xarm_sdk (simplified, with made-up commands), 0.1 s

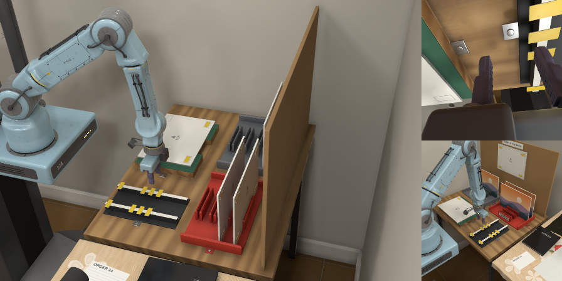R 464 83 65, 1 0 -100, 1 -100 0, 44. Base. Camera 1090 -1111 1181, -27 75 -60, 95 31 -4
arm.set_servo_cartesian([464.4, 82.7, 64.6, 180.0, -0.3, 0.3])
arm.set_gripper_position(522)
base.move(0.0, 0.0, 0.0)

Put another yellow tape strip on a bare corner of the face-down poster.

arm.set_servo_cartesian([446.1, 49.6, 64.6, 179.9, -0.2, 0.3])
